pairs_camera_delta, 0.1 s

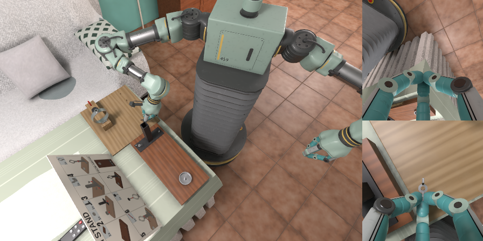R -173 -12 963, -33 54 77, 25 -74 62, 0, tips 0 -8 146, 7 5 147, -4 2 145. L 473 121 706, -19 45 88, 65 73 -23, 0, tips 0 9 146, 7 -3 146, -6 -2 147. Base. Camera 1656, -1 -50 -87

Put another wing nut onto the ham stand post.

R: position x=+59 y=+29 z=-31 rotation rx=-0.1 ry=-3.6 rz=-5.4 grip=+1 thumb thumb_x=+0 thumb_y=+5 thumb_z=-3 index index_x=-5 index_y=-7 index_z=-4 middle middle_x=+2 middle_y=-1 middle_z=-2 | L: position x=+0 y=+0 z=+0 rotation rx=+0.0 ry=-0.1 rz=+0.0 thumb thumb_x=+0 thumb_y=-4 thumb_z=-2 index index_x=-5 index_y=+2 index_z=-2 middle middle_x=+4 middle_y=+3 middle_z=-2 | base forward=+0 left=+0 turn_left=+0.0
